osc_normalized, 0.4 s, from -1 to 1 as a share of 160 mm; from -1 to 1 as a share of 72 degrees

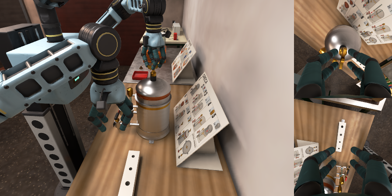R 361 -315 330, 0 0 -100, -99 -16 0, 36, tips 19 -26 131, 19 26 131, -19 26 131, -19 -26 131. L 452 16 374, 0 1 -100, 69 -72 -1, 22, tips 19 19 131, 19 -19 131, -19 -19 131, -19 19 131. Base. Camera 492 -646 634, -9 83 -55, 100 10 -2

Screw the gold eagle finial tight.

[0.000, 0.000, 0.000, 0.000, 0.000, 0.000, 0.36, 0.000, 0.000, 0.000, 0.000, 0.000, 0.000, 0.000, 0.000, 0.000, 0.000, 0.000, 0.000, -0.004, -0.001, 0.001, 0.000, 0.001, 0.002, 0.66, 0.000, -0.020, 0.003, 0.000, 0.020, 0.000, 0.000, 0.020, 0.000, 0.000, -0.022, -0.001, 0.000, 0.000, 0.000]
